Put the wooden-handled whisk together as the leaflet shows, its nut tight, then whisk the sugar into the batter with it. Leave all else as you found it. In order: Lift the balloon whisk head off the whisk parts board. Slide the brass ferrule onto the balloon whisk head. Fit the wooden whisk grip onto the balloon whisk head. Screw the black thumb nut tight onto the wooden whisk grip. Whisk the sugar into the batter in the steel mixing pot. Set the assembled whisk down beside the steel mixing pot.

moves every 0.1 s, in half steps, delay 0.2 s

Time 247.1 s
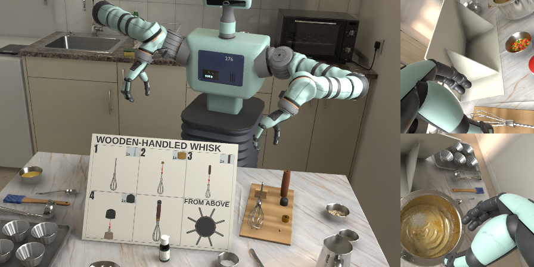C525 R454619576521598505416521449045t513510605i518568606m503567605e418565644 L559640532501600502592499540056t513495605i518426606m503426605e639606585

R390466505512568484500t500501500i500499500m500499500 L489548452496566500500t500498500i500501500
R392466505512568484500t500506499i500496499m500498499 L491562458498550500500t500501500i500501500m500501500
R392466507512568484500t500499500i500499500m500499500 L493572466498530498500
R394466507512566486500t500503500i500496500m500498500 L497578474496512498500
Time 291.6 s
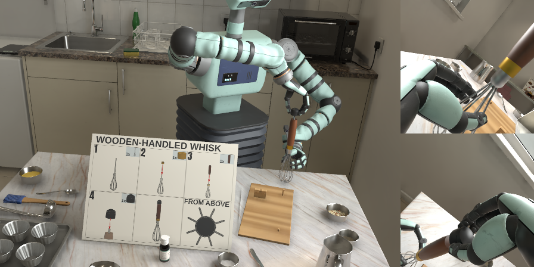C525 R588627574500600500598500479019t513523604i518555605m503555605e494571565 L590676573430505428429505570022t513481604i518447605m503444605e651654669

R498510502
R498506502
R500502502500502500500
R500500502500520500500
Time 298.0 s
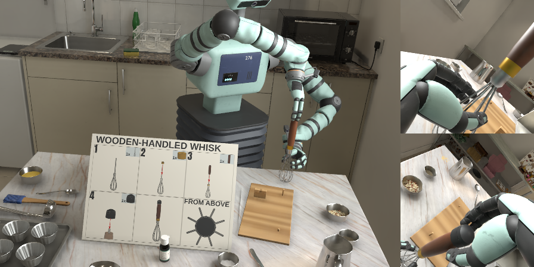C525 R589631573499600500500500400035t512516605i518563605m503563605e525559580 L590676573430505428429505570022t513480604i518447605m503444605e651654669

R496498500502388498500
R496498500502390498500
R496498498502402500500
R496498498502420500500
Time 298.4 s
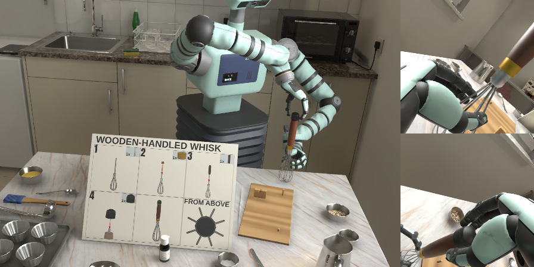C525 R589631574499600499577500436035t512516605i518563605m503563605e505563570 L590676573430505428429505570022t513480604i518447605m503444605e651654669

R500496498502456498500
R500498498502486498500
hold
R498498502502502500500
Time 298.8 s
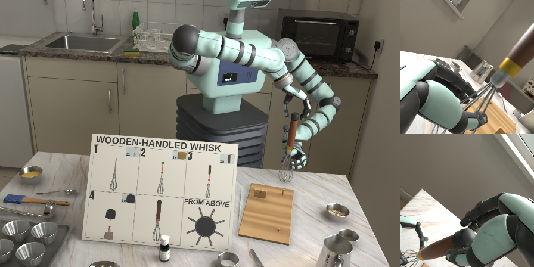C525 R589631573500600499598500479035t512516605i518563605m503563605e495569566 L590676572430505428429505570022t513480604i518447605m503444605e651654669

R498496500
R498496496 Lt500486497
R500498494502500500500
R500498496
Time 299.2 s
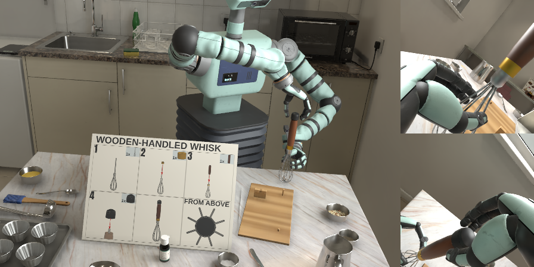C525 R589631573500600500598500479035t512516605i518563605m503563605e495570565 L590676573430505428429505570022t513480604i518447605m503444605e651654669

hold
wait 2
Rt500507500i500496501m500495500
R498496502498500500500
Ri500496500m500495500
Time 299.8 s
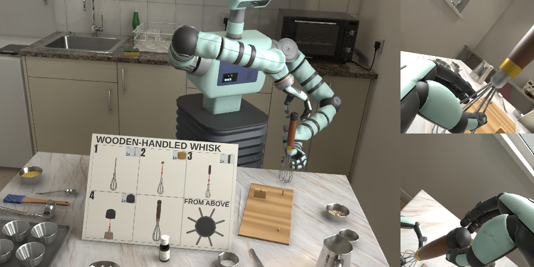C525 R589631572500600501598500479035t512516605i518563605m503563605e495570565 L590676573430505428429505570022t513480604i518447605m503444605e651654669

Rt500505500i500494500m500495500
Rt500505500i500494500m500495500
Rt500499500i500497500m500495500
Ri500500499m500495500
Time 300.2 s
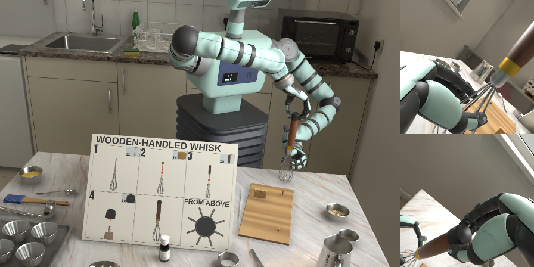C525 R589631572500600500598500479023t513522605i518558605m503557605e495570565 L590676573430505428429505570022t513480604i518447605m503444605e651654669

R498498502500502500500m500495500
R498498502500520500500m500495500
R500498502500544500500t500504499i500499500m500500499
R500498502500572500500t501509498i500496499m500500499
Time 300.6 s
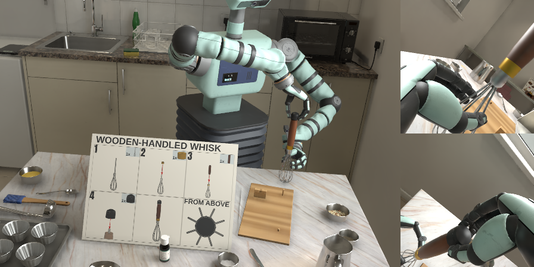C525 R589631572500600500598500479021t512520605i518557605m503551605e495570565 L590676573430505428429505570022t513480604i518447605m503444605e651654669

R500496502500596500500t501510498i499495499m500500499
R500496502498606500500t501509498i499494499m500498499
R500496500496608500500i499494498
R498496500498610500500t502508498i500493498
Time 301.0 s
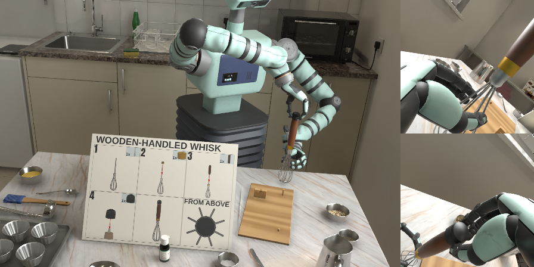C525 R589631572500600501574501433017t512524604i518556605m503550605e503564569 L590676573430505428429505570022t513480604i518447605m503444605e651654669

R498496502498610502500t503508498
R498498502498608502500i500493498m500499500
R496498502498608502500e577520534
R496496502500608502500
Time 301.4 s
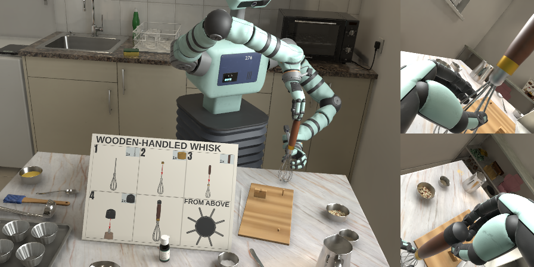C525 R589631571500600501500501400014t511525604i518555605m503549604e521558578 L590676573430505428429505570022t514480605i518446605m503444605e651654669

R496498502500608500500
R496498504500608500500
R496498504500608500500 Lt498486497
R496498502500606500500
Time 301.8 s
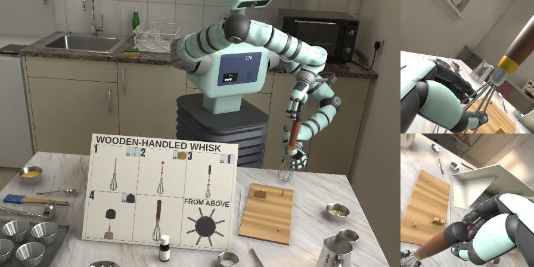C525 R589631571500600500426500433014t511525604i518555605m503548604e536563585 L590676573430505428429505570022t514480605i518446605m503445605e651654669

R496496502500606500500
R496498502500606500500
R496498502500606500500t504509498i499492498m500499500
R494498504500606500500
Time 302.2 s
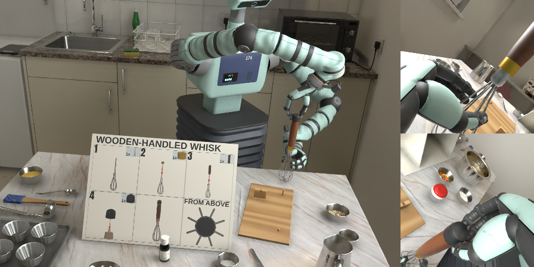C525 R589631572500600500400500510014t511525604i518555605m503548604e543571587 L590676573430505428429505570022t514480605i518446605m503445605e651654669

R492498504500606500500e446550434
R492498502500606500500e426558428
R494498502500608498500
R496496502500608498500
